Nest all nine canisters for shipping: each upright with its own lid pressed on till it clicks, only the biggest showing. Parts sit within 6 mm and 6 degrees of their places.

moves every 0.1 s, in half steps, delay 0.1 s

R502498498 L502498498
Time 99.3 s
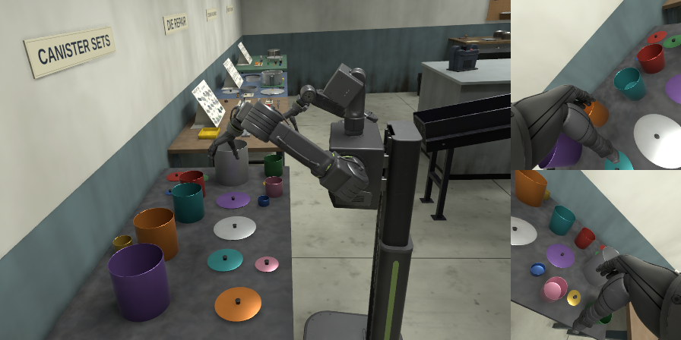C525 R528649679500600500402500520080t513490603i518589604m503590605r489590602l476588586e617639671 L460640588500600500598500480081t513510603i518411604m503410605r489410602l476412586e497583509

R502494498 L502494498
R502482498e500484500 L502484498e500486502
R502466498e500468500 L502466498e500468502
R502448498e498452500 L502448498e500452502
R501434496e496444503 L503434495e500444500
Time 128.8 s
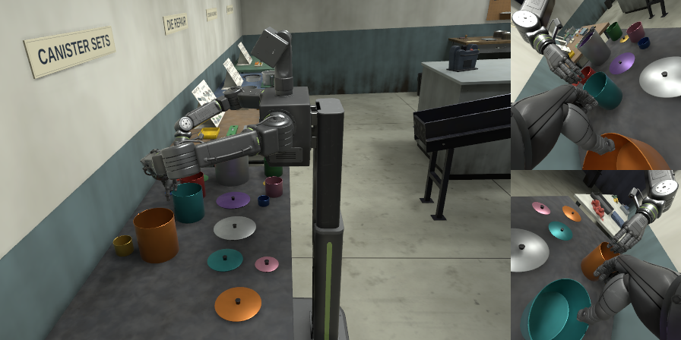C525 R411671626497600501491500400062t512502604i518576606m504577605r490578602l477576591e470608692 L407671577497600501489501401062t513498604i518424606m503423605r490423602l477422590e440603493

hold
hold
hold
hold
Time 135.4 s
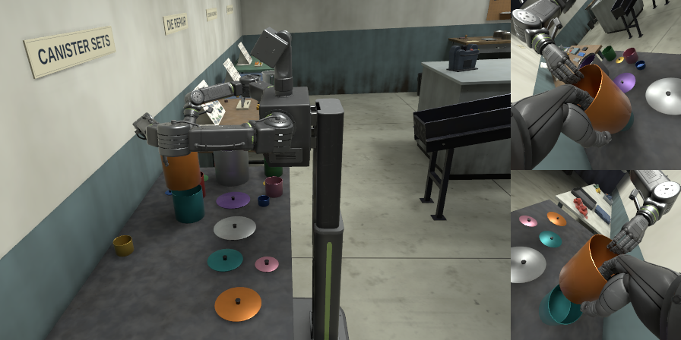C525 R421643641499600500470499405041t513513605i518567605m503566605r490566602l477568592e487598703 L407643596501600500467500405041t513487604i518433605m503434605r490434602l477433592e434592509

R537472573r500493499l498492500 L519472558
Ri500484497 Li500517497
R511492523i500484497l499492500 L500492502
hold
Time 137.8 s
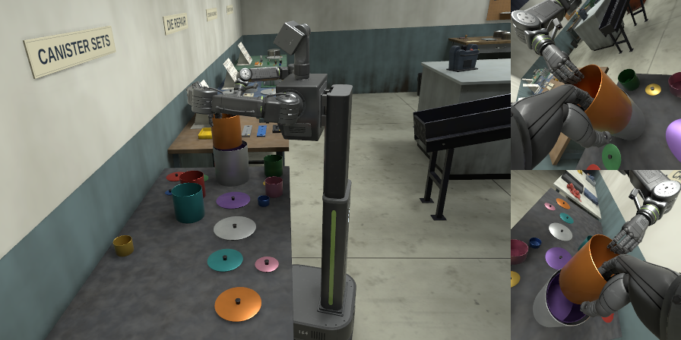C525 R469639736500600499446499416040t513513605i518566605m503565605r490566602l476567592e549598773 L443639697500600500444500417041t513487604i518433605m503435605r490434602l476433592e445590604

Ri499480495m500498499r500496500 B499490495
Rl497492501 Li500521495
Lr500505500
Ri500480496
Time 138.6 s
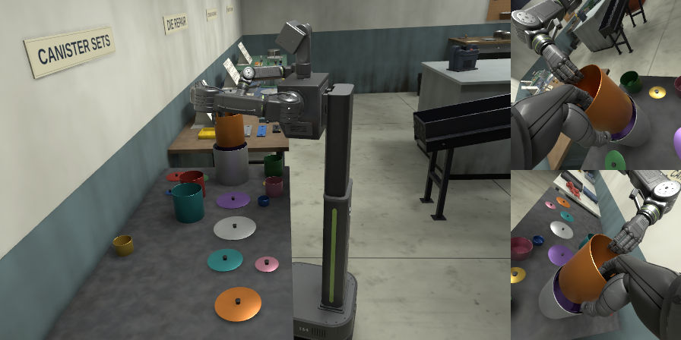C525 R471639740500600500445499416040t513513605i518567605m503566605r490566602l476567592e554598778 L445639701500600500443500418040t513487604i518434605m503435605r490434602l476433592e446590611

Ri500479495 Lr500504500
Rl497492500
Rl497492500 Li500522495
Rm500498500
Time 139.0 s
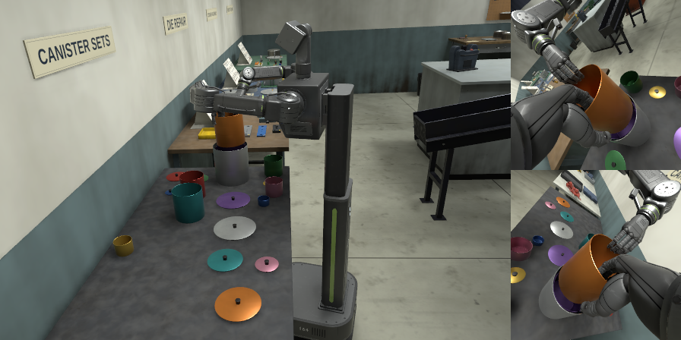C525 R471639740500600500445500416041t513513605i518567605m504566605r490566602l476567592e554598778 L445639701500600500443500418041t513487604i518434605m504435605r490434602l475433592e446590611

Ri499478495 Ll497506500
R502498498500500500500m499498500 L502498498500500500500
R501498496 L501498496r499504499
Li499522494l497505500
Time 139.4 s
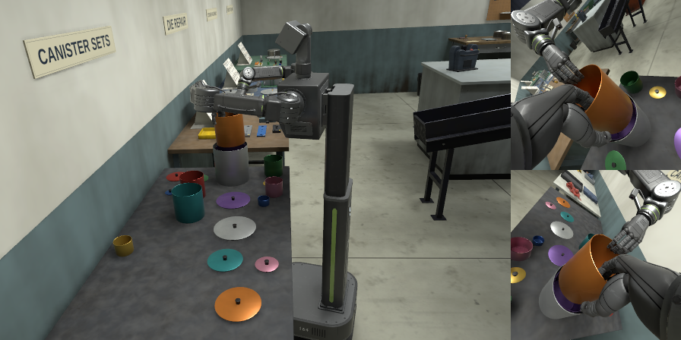C525 R471639740500600500446500416039t513513605i517565605m503565605r489565602l475566592e554598778 L445639702500600500443500418039t513487604i518435605m504436605r490435602l476434592e446590611

R509498507m500501500 L497498490m500502500
R515496518r500499500l497495500 L494498489i499519495r500501499l497502500
R515496520i500482496r499500500l497496500 Li499518495m499500500r501500500
Rr499500500 Lm499500500r501500500l497502500
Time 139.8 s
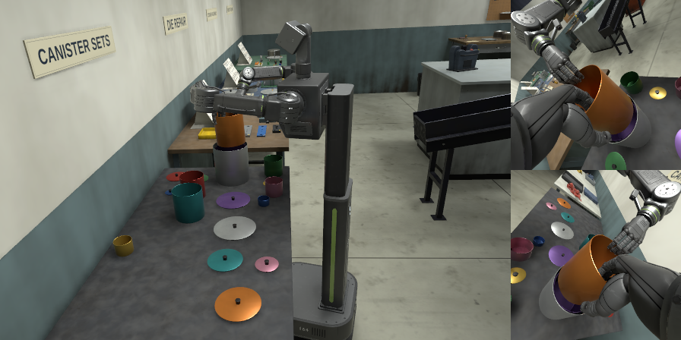C525 R471639740500600499446499416039t513513605i517565605m503565605r489564602l475565592e554598778 L446639702501600500442500418039t513487604i518435605m504436605r489435602l475434592e446590612

Rr500499500l498495500 Li500520495
L492498487
hold
Ri501479495 Li500522495
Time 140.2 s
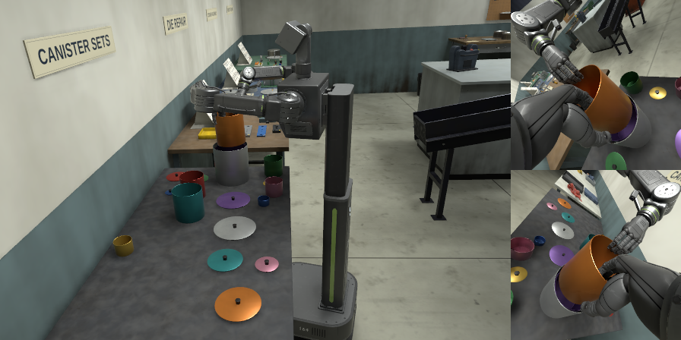C525 R472639741500600499446499416041t513513605i517567606m503566605r489566602l475567592e555598778 L445639702501600500442500418041t513487604i517433605m503434605r489434602l474432592e446590612

Lm501503500
R505500509 L490500489
R496506513i500478494r501498499 L483504494i501523495
R490514516 L477514497
R492530515 L479528495
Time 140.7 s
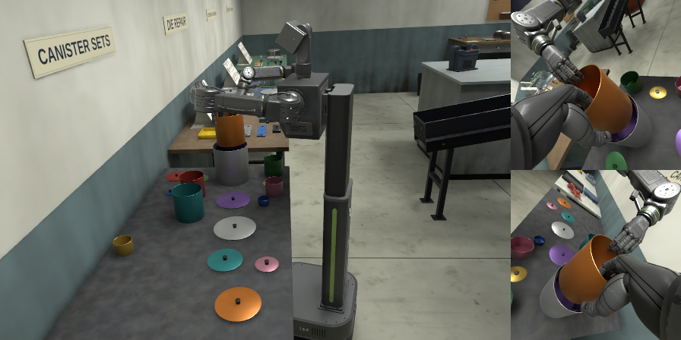C525 R471640741500600499446499416041t513513605i518567605m503566605r490566602l475567592e554598778 L445639702501600500442500419041t513487604i518433605m504434606r490434602l474432592e446590613

R498540510m501498500r500498500 L485540492l498505501
R503546508i499477494 L490546489
R507546505 L494546487i499524495l498506501
R511552504502504502500 L496552484500498502500m500504499l497506500e497526496
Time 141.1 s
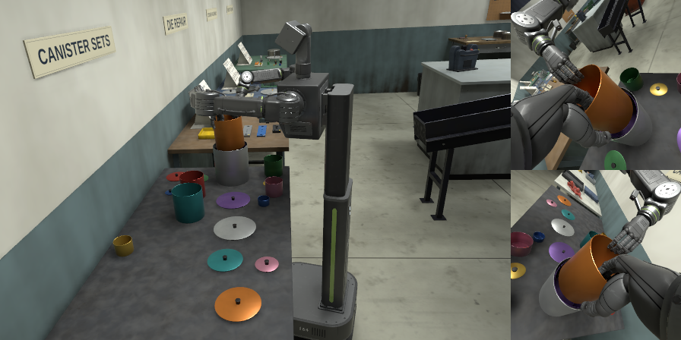C525 R469646742500600499446499416041t513513605i518567605m504566605r490566602l475567592e553600778 L443646703501600500442500418041t513487604i518433605m504434606r490433602l475432592e446594614

R511560504503504504500r499498500 L498560484503498504500i499524494e497524494
R513576504i500477494m499498499 L498576484i500524494r500503500
R513586504505502503500 L498588484503498506500
R513594504505502505500 L498596484503498506500i500525494
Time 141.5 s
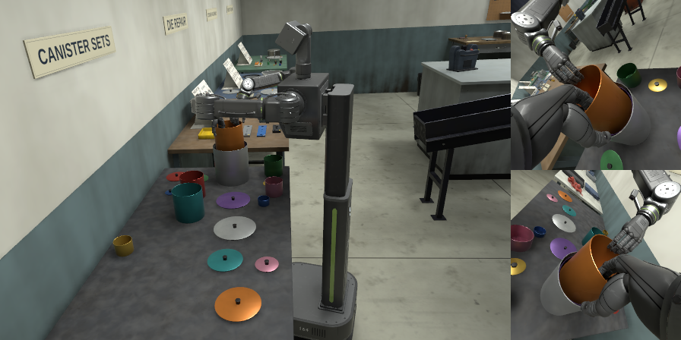C525 R470656742499600500445499416041t513513605i517567605m503566605r489566602l475567592e553602778 L444656703500600501442501418041t513487604i517433606m504434605r490434602l475433592e446598614

R511598504i500476494r500497500e496520499 L498598484503498506500
R511598504503502506500l498493501e496520499 L498598484503498506500i500525493
R511598504503502504500e490522498 L498598484
R511598506e485528496 L498598484m500503499
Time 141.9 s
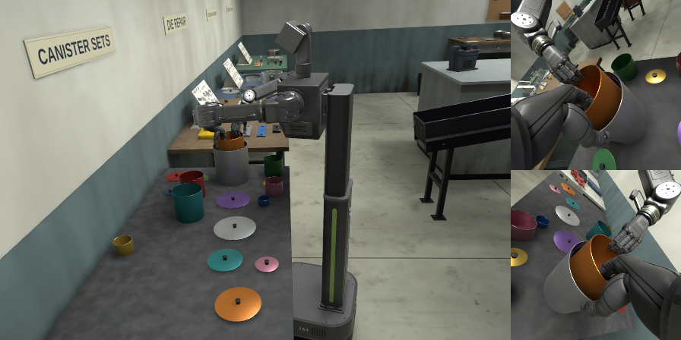C525 R470672741496600501446499416040t513513605i518566605m503566605r489566602l475567592e552606777 L444672703498600502442501418040t513487604i518434606m504434605r490434602l475433592e446606614

R509594507e485528496 L496594484
R509582507i499476494m501498500 L494582485
R509566507 L494566485
R509548507i499475494r501498500 L494548487
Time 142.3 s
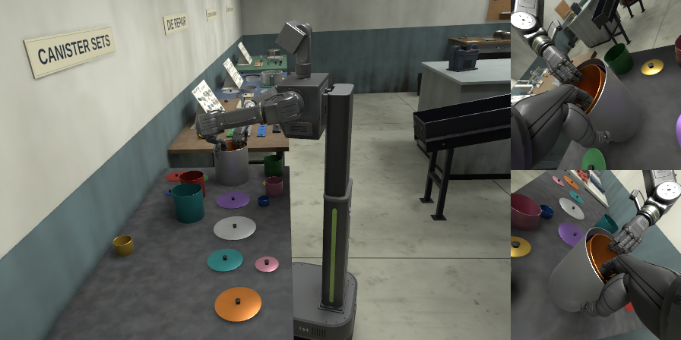C525 R471687741496600501446499416040t513513605i518566605m503566605r489566602l476567593e549610777 L445686703497600503442501418040t513487604i518434605m504435605r490434602l475433592e448616616

R509532509i500475494m500498500l497493500 L494532487
L494518487m499502499r500501499
Li499524493
hold
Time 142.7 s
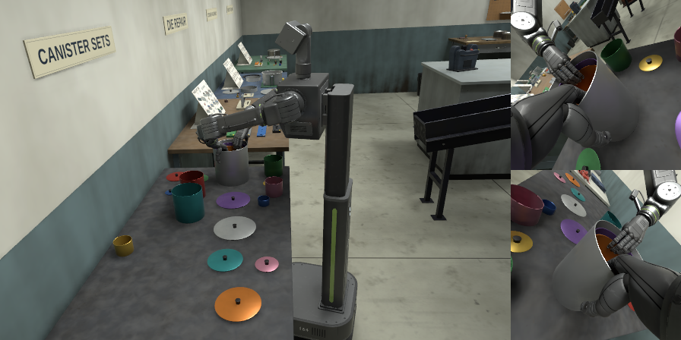C525 R471692741496600502446499416040t513513605i518566605m504565605r490566602l476567592e547613776 L445691703497600503442501418040t513487604i518434605m503435605r490434602l475433592e449620617

R507502509m500499500l498494500 Lm500502500
hold
Rt500499500i499477494m500501500r499500500l498495500 Lt500502500i499523494m501500500r500499500l498503500
R505502505t500493500i499483497m500507500r499506500l498501500 L492500489t500507500i499517496m501493500r499493501l501497500
R505502503t500489500i500488499m500513500r499510500l500506499 L495500493t500511500i499512498m501488500r499488500l502494499
R502500498502502500500i500490499m500511500r500511499l500504500 L497500496500500502500i500511499m500488500r500489500l500494499
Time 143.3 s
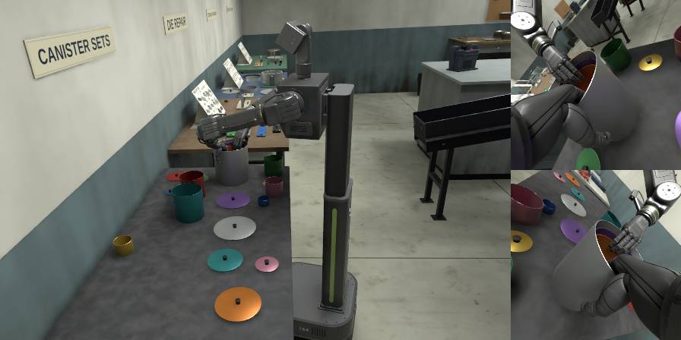C525 R471692741495600502446499416042t513511605i518566605m504567605r489567602l476568592e547613776 L445691702497600503442501418043t513489604i517434605m503433605r489432602l475432592e449620617

R499500494i500491500m500505500r500507500l499503499 L502500500i500510499m500494500r500495500l501495499
Ri500493500r500503500l501504500 L502500502i500508499l500494499
R499500494i500495500 L502498500i500505500m500501500
R501486496i500498500r500499500 L502484498i500502500e496484503
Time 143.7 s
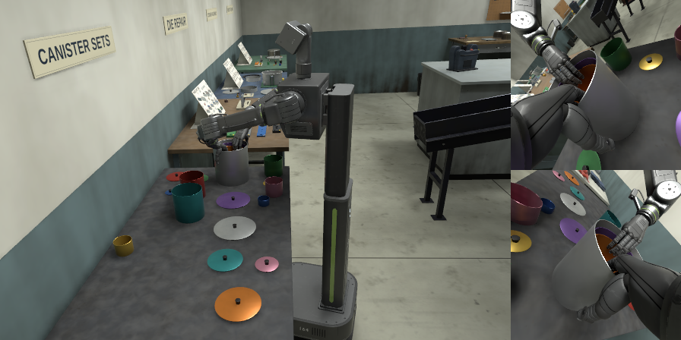C525 R471692741495600502445499416056t513502605i518565606m503577605r489578602l476573591e547613776 L445692703496600503442500418057t513498604i517434605m504423605r489423602l477425591e449620618

R502464498i499501500l500503499 L501464496i500500501
R502430498i499503500 L501430496i500498500
R502400498i499505499 L501402496i500496500
R499390494500496500500i500507499 L503390493500496500500i500495500
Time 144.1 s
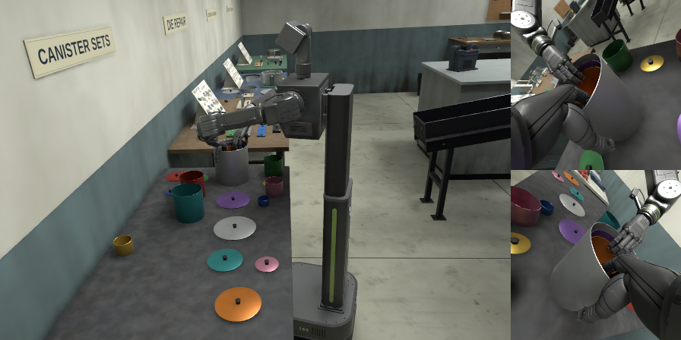C525 R470688741495600502445500416057t513502605i517567606m503577605r489577602l477578591e548611776 L445687703496600503442500418058t513498604i517433606m504423605r489423602l477422590e448617617

R493396491500492502500i500508500 L506394489500492502500i500493500e487430478
R482428487503484504500i501506500e484478500 L510426482503482504500i500493499e489436467
R473462482503476506500 L515462476503474506500e491444467
R469490480503472506500 L514492474503472506500i500497500e493458465
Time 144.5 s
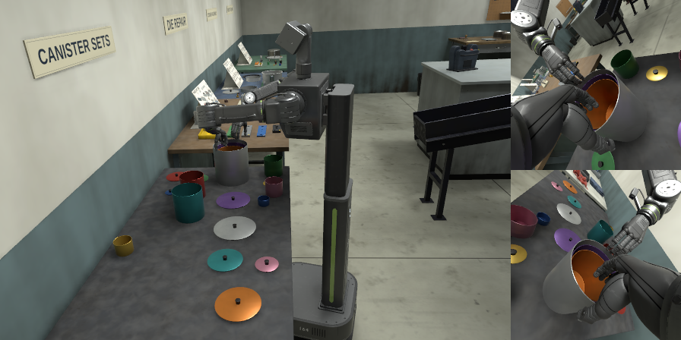C525 R469671740494600503448499415061t513502605i517575606m503577605r489577602l477579590e551607777 L445671702495600503446500416061t513498604i517426606m504423605r489423602l477422590e446605612

R473506480503474506500i500501500 L514506474503474506500e497468478
R482506485503482504500 L512508482503482504500e498480488
Re479498497 Le499490494
hold
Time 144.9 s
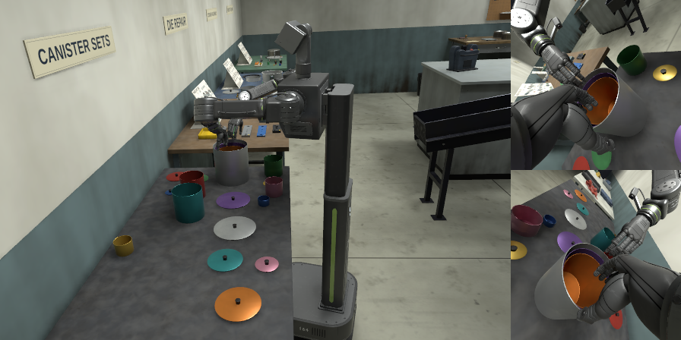C525 R465671737491600503461499408062t513502605i518577606m503577605r489577602l477579590e544606776 L447671698491600504459499409063t513498604i517423606m504423605r489423602l477422590e445599608

hold
hold
hold
hold
hold
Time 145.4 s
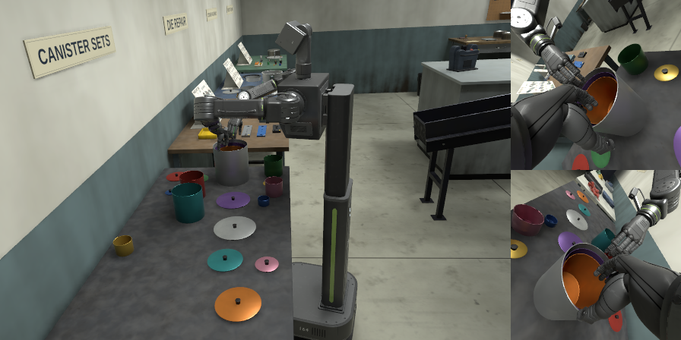C525 R464671737491600503462500407062t513502605i518577606m503577605r489577602l477579590e543606776 L447671698491599504460500408063t513498604i517423606m504423605r489423602l477422590e445598607

R499498496 L501498494
hold
L501500494
R501500496
hold
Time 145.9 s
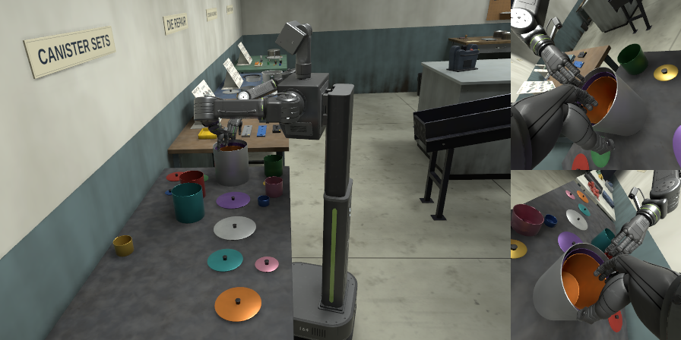C525 R464671737491600503462500407062t513502605i518577606m503577605r489577602l477579590e543606776 L447671698491599504460500408063t513498604i517423606m504423605r489423602l477422590e445598607

hold
hold
B502500503
B510501514
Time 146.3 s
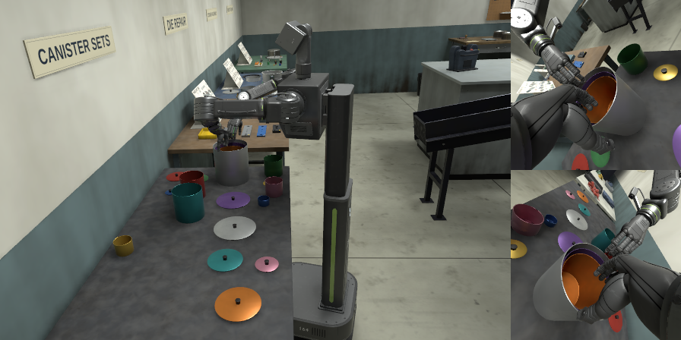C525 R464671737491600503462500407062t513502605i518577606m503577605r489577602l477579590e543606776 L447671698491599504460500408063t513498604i517423606m504423605r489423602l477422590e445598607

B523502530
B535504547
B542505557
B544506560
